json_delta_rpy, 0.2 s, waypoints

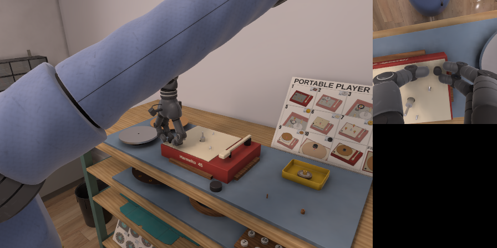R 646 -40 69, -1 0 -100, 22 98 0, 23, tips 0 -23 158, 15 25 159, -15 19 159. Base. Camera 29 -657 506, 69 61 -39, 65 -76 -3

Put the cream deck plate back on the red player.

{"arm": {"position": {"x": -0.3, "y": 0.6, "z": 5.6}, "rotation": {"roll": -0.3, "pitch": -0.6, "yaw": 0.0}, "grip": 0.22, "thumb": {"thumb_x": 0.0, "thumb_y": -3.8, "thumb_z": 0.3}, "index": {"index_x": 0.0, "index_y": 2.9, "index_z": 1.1}, "middle": {"middle_x": 0.0, "middle_y": 8.8, "middle_z": 0.9}}, "base": {"forward": 0.1, "left": 0.6, "turn_left": 0.0}}
